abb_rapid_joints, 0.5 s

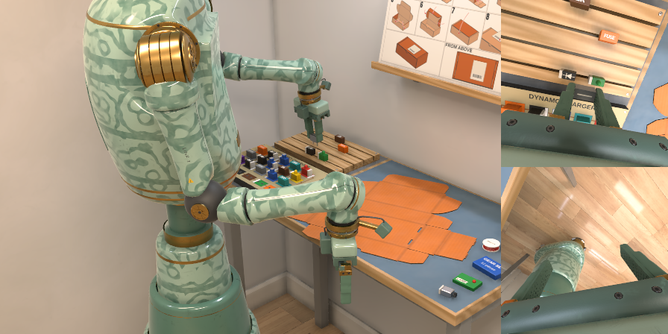R joints 6 -2 14 100 130 130 119, 361 -308 58, 0 0 -100, 0 -100 0, 110. L joints -2 46 -8 99 70 -99 80, 350 439 72, 9 6 -99, 61 -80 0, 31. Torso joints 478. Base. Camera 248 -1554 927, -5 90 -43, 100 2 -7
T_ROB_R: MoveAbsJ [6.0,-1.7,13.7,100.1,130.3,130.3,118.7], vmax, fine, tool0;
T_ROB_R: g_MoveTo 110.0;
T_ROB_L: MoveAbsJ [-1.9,46.2,-7.7,98.9,70.5,-99.0,79.9], vmax, fine, tool0;
T_ROB_L: g_MoveTo 30.8;
Set_torso [477.6];
Set_base [0.0,0.0,0.0];

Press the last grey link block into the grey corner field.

T_ROB_R: MoveAbsJ [6.0,-1.7,13.7,100.2,130.3,130.2,118.7], vmax, fine, tool0;
T_ROB_L: MoveAbsJ [-34.4,49.8,6.0,118.5,65.0,-88.2,82.4], vmax, fine, tool0;
T_ROB_L: g_MoveTo 0.8;
